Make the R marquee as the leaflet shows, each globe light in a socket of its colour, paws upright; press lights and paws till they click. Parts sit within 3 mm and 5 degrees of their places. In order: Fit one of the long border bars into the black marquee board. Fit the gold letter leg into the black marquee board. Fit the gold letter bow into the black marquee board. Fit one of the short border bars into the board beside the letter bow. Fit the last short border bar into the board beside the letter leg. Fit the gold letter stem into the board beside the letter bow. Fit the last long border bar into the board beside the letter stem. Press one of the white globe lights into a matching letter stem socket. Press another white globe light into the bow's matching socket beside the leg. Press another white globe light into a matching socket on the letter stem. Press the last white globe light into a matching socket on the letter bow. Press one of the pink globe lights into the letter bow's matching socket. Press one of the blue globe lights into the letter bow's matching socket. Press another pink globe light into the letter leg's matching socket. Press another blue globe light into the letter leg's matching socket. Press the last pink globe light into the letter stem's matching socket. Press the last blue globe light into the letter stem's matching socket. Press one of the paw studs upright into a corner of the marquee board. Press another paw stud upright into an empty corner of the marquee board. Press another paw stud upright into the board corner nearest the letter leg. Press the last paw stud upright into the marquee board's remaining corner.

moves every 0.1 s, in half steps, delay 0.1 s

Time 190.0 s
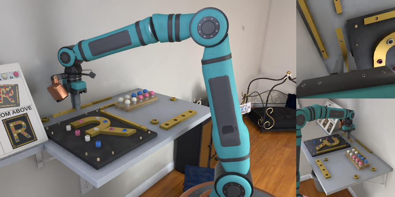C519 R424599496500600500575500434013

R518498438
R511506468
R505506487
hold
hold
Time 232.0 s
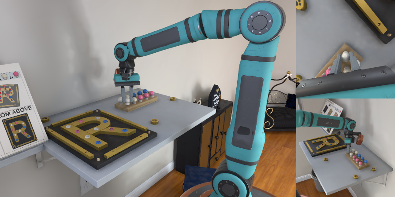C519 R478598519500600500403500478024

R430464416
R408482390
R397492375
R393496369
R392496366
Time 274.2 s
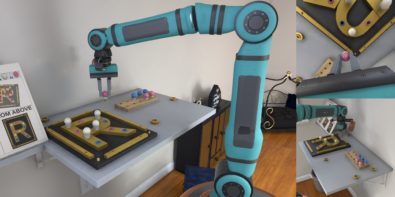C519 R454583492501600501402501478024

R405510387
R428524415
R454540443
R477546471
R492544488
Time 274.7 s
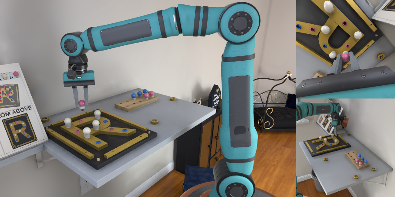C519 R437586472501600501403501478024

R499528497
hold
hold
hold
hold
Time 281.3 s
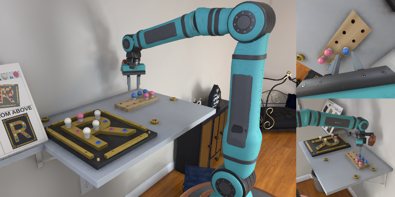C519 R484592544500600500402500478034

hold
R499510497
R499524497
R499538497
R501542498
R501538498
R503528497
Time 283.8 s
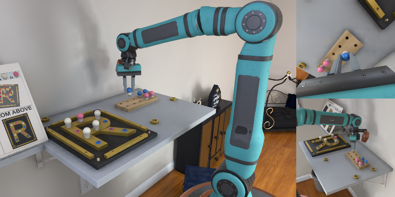C519 R479589527500600501402501478024

R448498335
R448498335
R448500335
R448500339
R451502349
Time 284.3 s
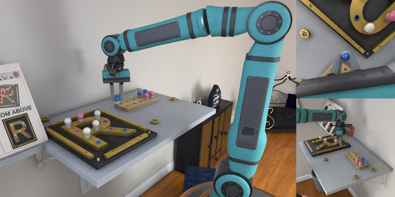C519 R468589495501600501402501478024

R461508377
R474512410
R485516446
R493514475
hold
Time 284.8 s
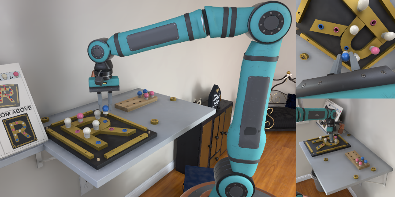C519 R460591471500600500403501478024

hold
R503500499
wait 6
R504498501
hold
hold
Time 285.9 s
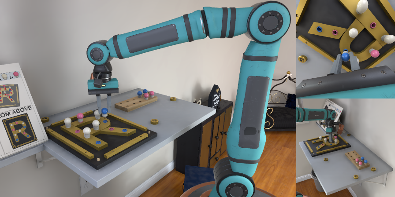C519 R460592470500600500402500478024

hold
hold
R502504501
R500512500
R501516498
R501516498
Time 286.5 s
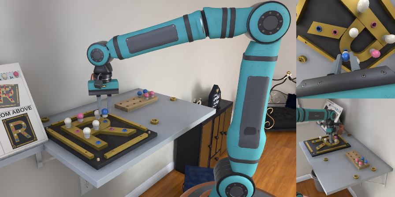C519 R460593471500600500402500478024

R503516499
R502518501
R502520501
R502522501
R502520501
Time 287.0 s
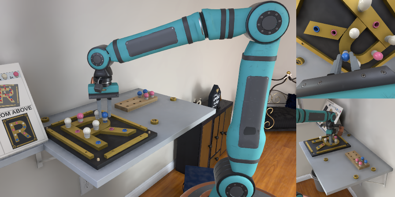C519 R460597471500600500402500478024

R502520501
hold
hold
hold
R503504499
R503496499
R503494499
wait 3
R502496501500500500510
hold
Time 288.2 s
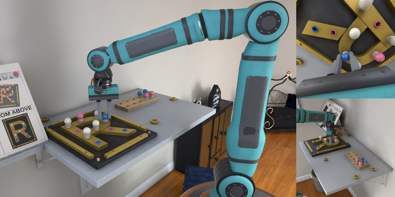C519 R460598471500600500402500478024

R502498501
hold
hold
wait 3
R503486499
R504472501
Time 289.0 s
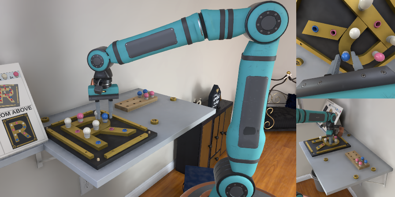C519 R460598471500600500402500478034

R508456507
R513448520
R529454551
R546468583
R566482615
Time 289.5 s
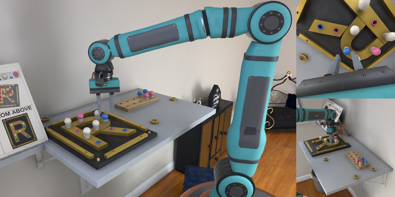C519 R461591473500600500402500478034

R577492635
R582496645
R584498650
R585498653
R585498653
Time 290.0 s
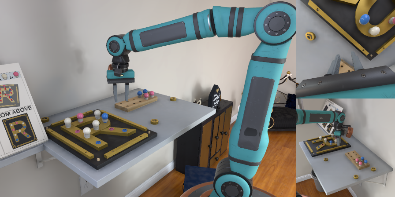C519 R475589499500600499402500478034

R585498653
R586500651
R584500646
R579502637
R564506610
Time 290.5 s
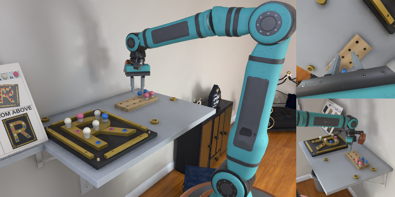C519 R492589529500600499402499478034

R546512579
R525516545
R513514520
hold
hold
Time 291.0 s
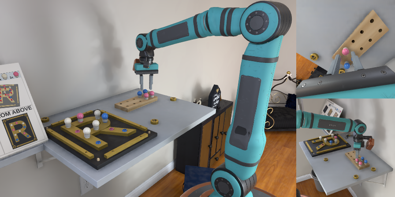C519 R500591545500600499402500478034

hold
hold
hold
R501498498
R499498497
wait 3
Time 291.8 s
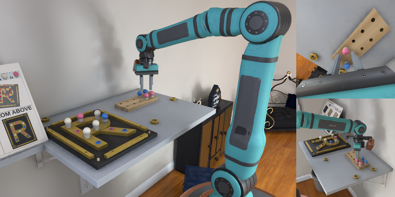C519 R500592545500600500402500478034

R501512498
R501526498
R501538498
R501542498
R501536498
R501528498
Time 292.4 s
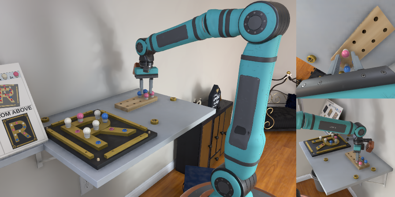C519 R500597545500600500402500478034

R501516498
hold
hold
R501498498500500500466
hold
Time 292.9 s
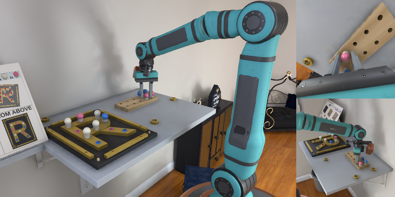C519 R500601545500600500402500478034

hold
hold
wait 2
R501484498
R501468496
R498448484
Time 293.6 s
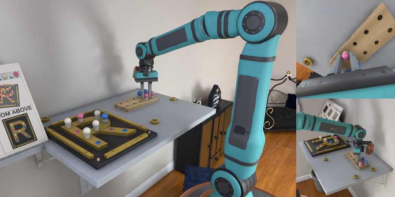C519 R500601545500600500402500478024

R490438466
R476448430
R465462395
R456480364
R450490346
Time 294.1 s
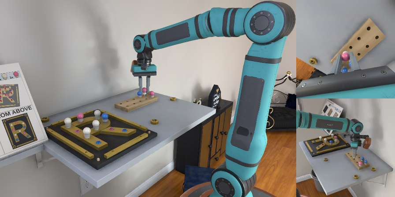C519 R497591536500600500402501478024

R446496338
R445500336
R445498336
R445500336
R445500336
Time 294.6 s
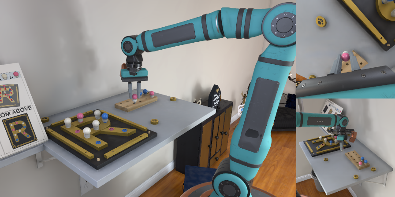C519 R486590505501600501402501478024

R445500336
R444498333
R445498336
R451498349
R458500369
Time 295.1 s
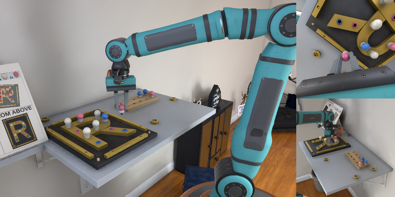C519 R475590473501600501402501478024

R469504406
R481508441
R492508473
R497506490
hold
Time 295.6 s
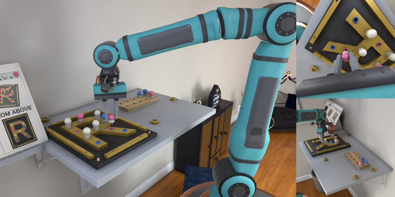C519 R469592454501600500403501478024

hold
R503500499
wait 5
R502498501
hold
hold
R504504501
R504512501
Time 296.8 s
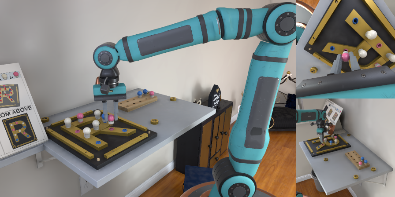C519 R469592454500600500402500478024

R502516501
R502516501
R503516499
R503518499
R503520499
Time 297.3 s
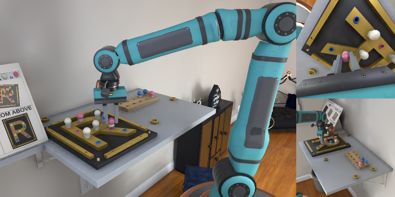C519 R469596454500600500402500478024

R502522501
R502520501
R502520501
hold
hold
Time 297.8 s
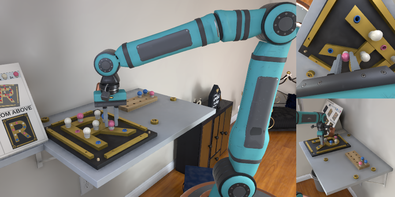C519 R469598454500600500402500478024

hold
R503504499
R504496500
hold
R504494500
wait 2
R502496501500500500510
hold
R502498501
hold
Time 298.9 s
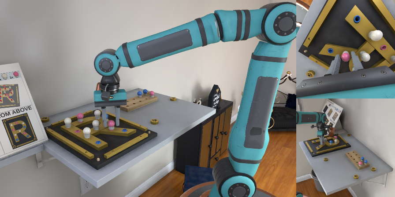C519 R469598454500600500402500478034

hold
hold
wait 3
R503484499
R504468501
R507448514
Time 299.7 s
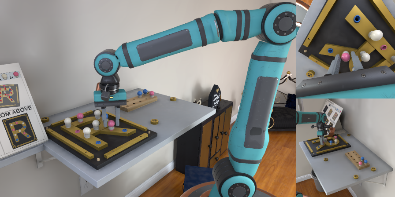C519 R469598454500600500402500478034

R511438532
R519446570
R528464608
R535480639
R538492658
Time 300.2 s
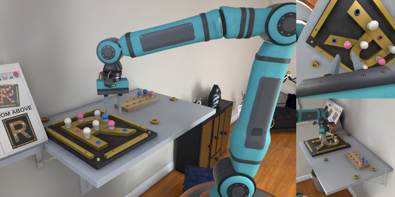C519 R471588463500600500402500478034

R539496665
R541498667
R542498668
R542500670
R542500670
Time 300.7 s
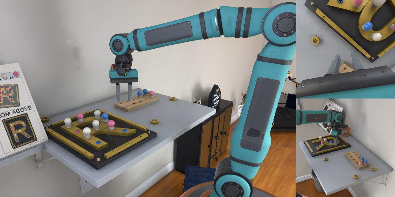C519 R478587495500600499402499478034

R542500670
R542498670
R542500668
R542500663
R539504654
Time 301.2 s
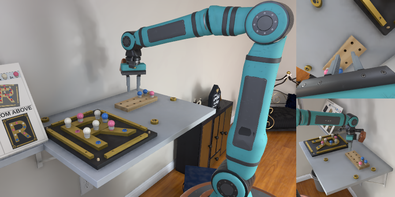C519 R486587528499600499402499478034

R531512622
R523520587
R513524548
R506520522
R502514505
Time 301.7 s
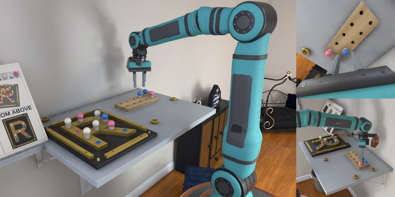C519 R492590551500600499402499478034

hold
hold
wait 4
R499498497
hold
hold
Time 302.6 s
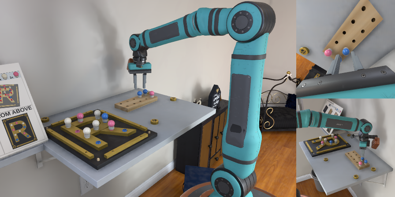C519 R492592552500600500402500478034

hold
R501510498
R501524498
R501538498
R501542498
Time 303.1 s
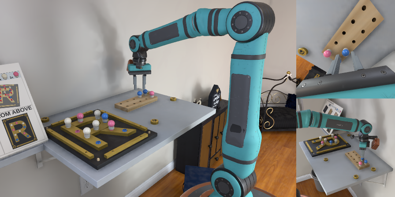C519 R492594552500600500402500478034

R501536498
R501528498
hold
R501506498
hold
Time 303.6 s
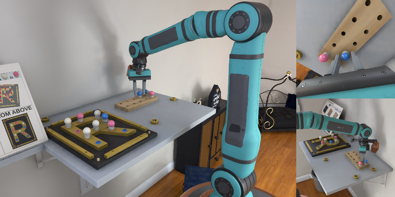C519 R491601552500600500402500478034

R501498498500500500466
R501498498
hold
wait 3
R501484498
R501468496
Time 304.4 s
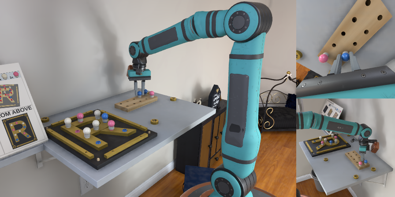C519 R491601552500600500402500478024

R500448483500498500500
R499438465502496501500
R493446426502490501500
R491462389500484500500
R486480357500478500500
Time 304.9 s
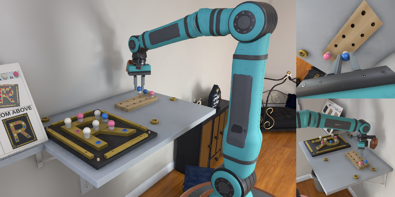C519 R491593548500600500403500476024

R485490339498476499500
R484496332498474499500
R483498327497474501500
R483500327497474501500
R486500326497474501500
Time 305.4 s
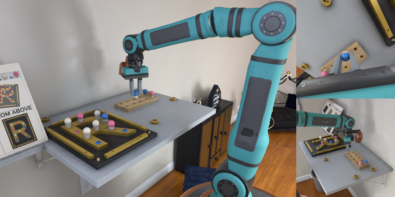C519 R488590517501600501408501461024

R485498328497474501500
R486498326497474501500
R483498327497474501500
R483498327497476501500
R484500332497476501500
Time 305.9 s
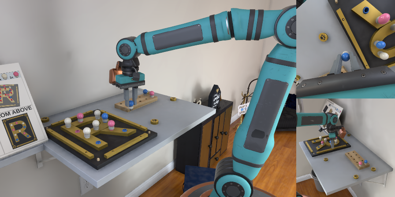C519 R484590483500600501417501445024

R486500341498478499500
R491504373498482499500
R493506409498486499500
R497508447
R500508474
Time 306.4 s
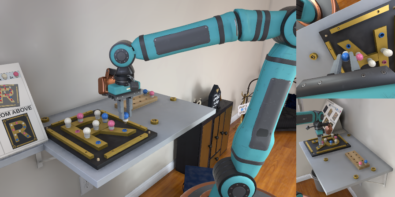C519 R481591455500600501425501433024

hold
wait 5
R502498501
hold
hold
R502506501
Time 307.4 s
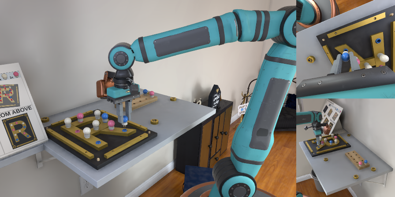C519 R481592451500600500427500432024

R502514501
R502518501
R502516501
R502516501
R503516499
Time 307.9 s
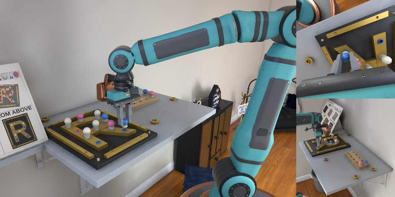C519 R481595452500600500427501432024

R503520499
R503522499500500500500
R503522499
R503520499
R503518499
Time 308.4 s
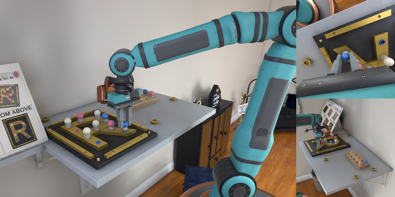C519 R481598452500600500427500432024

hold
hold
R503504499
R503498499
R503496499
hold
hold
hold
R504498500500500500510
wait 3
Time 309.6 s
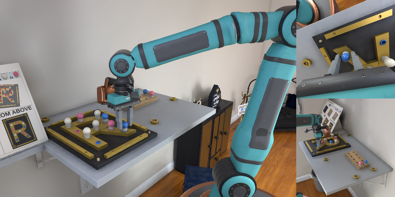C519 R481598451500600500427500432034

R500498500
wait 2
R502486501
R502474501
R505456509
R509448521
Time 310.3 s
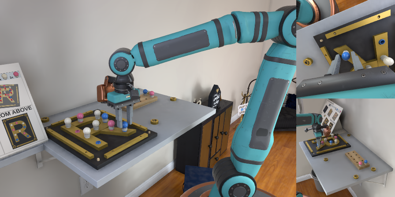C519 R481596452500600500427500432034

R516454556
R525468592
R535484626
R542492648
R544496660
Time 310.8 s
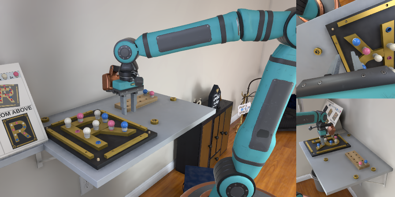C519 R485589467500600500427500432034

R546498665
R545500667
R547500668
R546500669
R546498669
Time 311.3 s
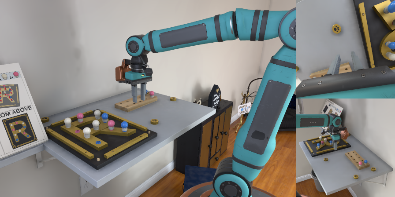C519 R493589499500600499426499432034

R546498669
R547500668
R547498668
R547500663
R542500648
